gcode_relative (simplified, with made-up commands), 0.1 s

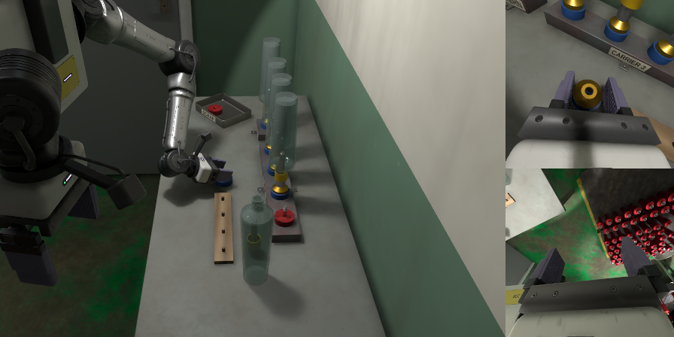R 363 -478 540, 0 0 -100, 0 -100 0, 94. L 371 342 45, 76 51 -41, 56 -83 0, 47. Base. Camera 627 -823 915, -11 80 -59, 99 15 2

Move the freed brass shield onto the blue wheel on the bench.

T2 G91 G1 X-0.3 Y0.2 Z-1.3 A0.0 B0.0 C0.0 S37.2
